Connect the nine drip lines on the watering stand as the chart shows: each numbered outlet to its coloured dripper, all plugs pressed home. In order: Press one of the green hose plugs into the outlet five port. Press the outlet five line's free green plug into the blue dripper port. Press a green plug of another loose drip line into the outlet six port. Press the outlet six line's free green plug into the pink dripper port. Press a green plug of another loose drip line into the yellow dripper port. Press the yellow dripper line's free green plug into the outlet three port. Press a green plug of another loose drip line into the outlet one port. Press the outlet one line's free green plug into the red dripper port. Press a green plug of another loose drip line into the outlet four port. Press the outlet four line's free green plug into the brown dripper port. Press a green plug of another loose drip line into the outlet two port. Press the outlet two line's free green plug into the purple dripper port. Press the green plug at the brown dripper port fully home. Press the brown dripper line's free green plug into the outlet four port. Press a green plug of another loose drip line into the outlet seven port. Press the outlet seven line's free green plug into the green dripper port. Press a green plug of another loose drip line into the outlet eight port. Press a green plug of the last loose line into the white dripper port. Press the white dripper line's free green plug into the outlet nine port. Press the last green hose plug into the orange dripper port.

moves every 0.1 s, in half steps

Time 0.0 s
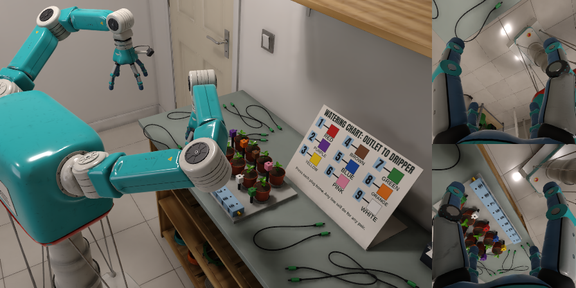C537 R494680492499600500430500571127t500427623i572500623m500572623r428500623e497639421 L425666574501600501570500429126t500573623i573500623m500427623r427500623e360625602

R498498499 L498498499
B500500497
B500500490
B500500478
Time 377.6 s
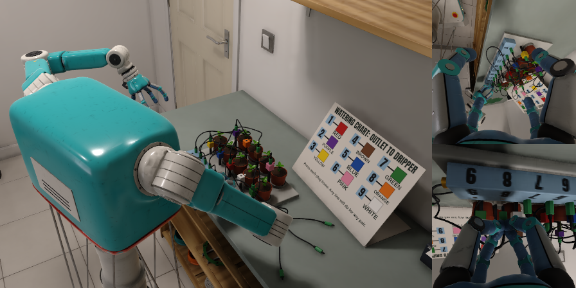C537 R514729501563560550489444582000t500495618i505500618m500509621r491500621e538697431 L444692572551585484502517599099t500556623i556500623m500444623r444500624e345654579

hold
hold
hold
hold
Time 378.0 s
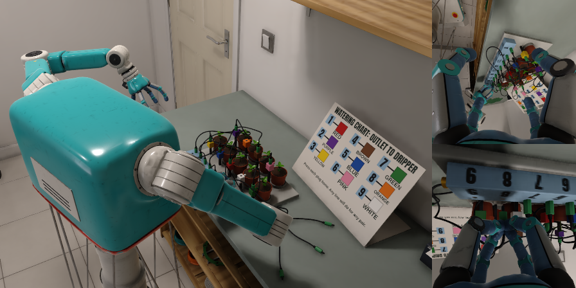C537 R514729501563560550489444582000t500495618i505500618m500509621r491500621e538697431 L444692572551585484502517599099t500556623i556500623m500444623r444500624e345654579

hold
hold
R498502496499500507500
R498506493497500513500
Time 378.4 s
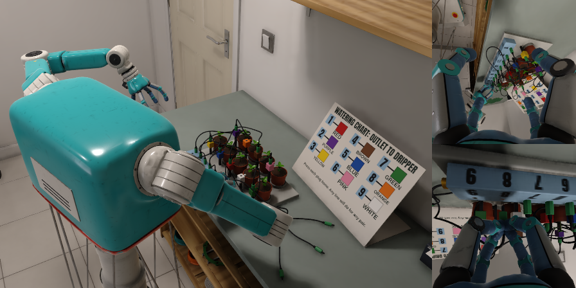C537 R514730501562561549490444582000t500495618i505500618m500509621r491500621e539697430 L444692572551585484502517599099t500556623i556500623m500444623r444500624e345654579

R498508493
R500510497500500503500
R500512500
R500510500
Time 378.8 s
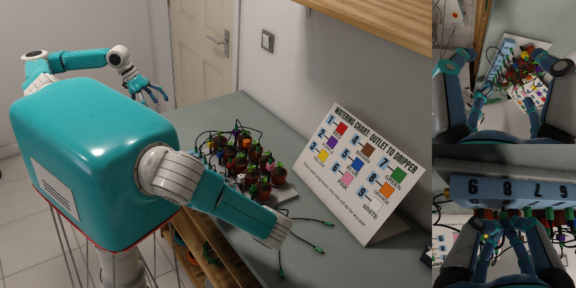C537 R514732500559564549493444582000t500495618i505500618m500509621r491500621e539698428 L444692572551585484502517599099t500556623i556500623m500444623r444500624e345654579

Rm500475481
hold
hold
R500508497
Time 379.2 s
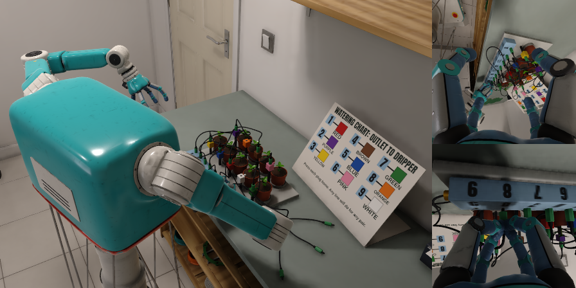C537 R514733500559564549492444582000t500495618i505500618m500509621r491500621e538698428 L444692572551585484502517599099t500556623i556500623m500444623r444500624e345654579

R500514497
R500520497
R500524497
R500526497
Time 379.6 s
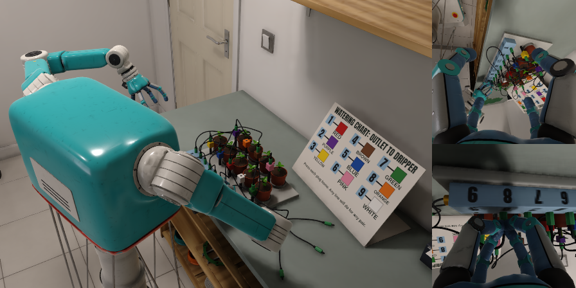C537 R514734500560563550492443582000t500495619i505500618m500509621r490500621e538699427 L444692572551585485502517599099t500556623i556500623m500444623r444500624e345654579

R500524497
hold
hold
hold
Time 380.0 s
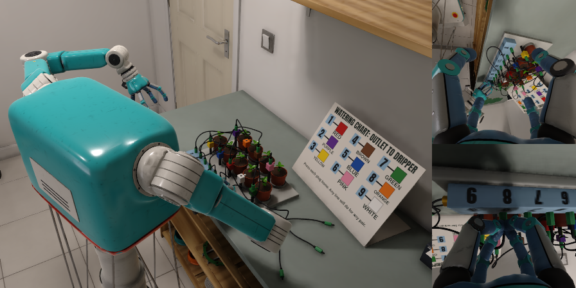C537 R514734500560562550492442581000t500495619i505500618m500509621r490500621e538699427 L444692572551585485502517599099t500556623i556500623m500444623r444500624e345654579

R500514497
R500504497
R500500497
R500496497
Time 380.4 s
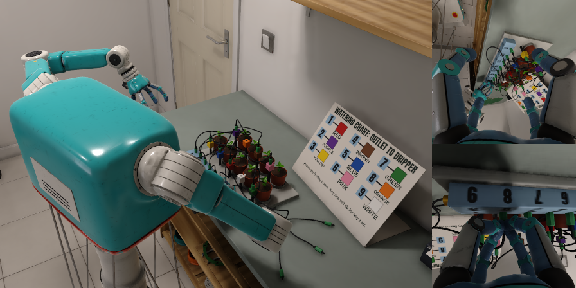C537 R514734500559564549492444582000t500495619i505500618m500509621r490500621e538699427 L444692572551585484502517599099t500556623i556500623m500444623r444500624e345654579

hold
R500496500
Rr525500481
hold
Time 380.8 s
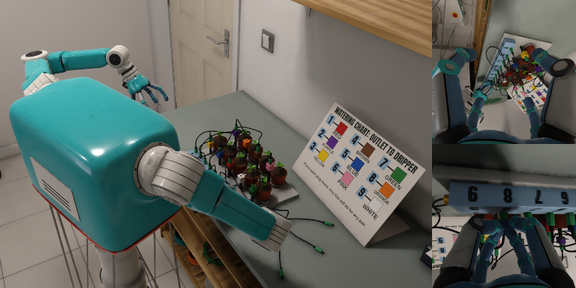C537 R514734500559564549493444583000t500495619i505500618m500509621r490500621e538699427 L444692572551585484502517599099t500556623i556500623m500444623r444500624e345654579

hold
hold
Rt500511493i482500487m500478483r523500483
Rt500502499i493500496m500488493r512500493
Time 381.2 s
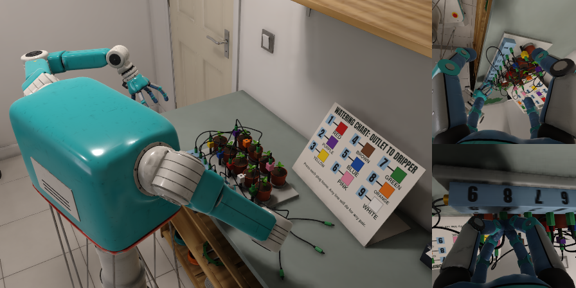C537 R514734500559564549493444583000t500495619i505500618m500509621r490500621e538699427 L444692572551585484502517599099t500556623i556500623m500444623r444500624e345654579

Rt500493503i506500503m500502500r499500500
Rt500489504i511500505m500507502r493500502
Rm500508502r492500502
Rm500508502r493500502
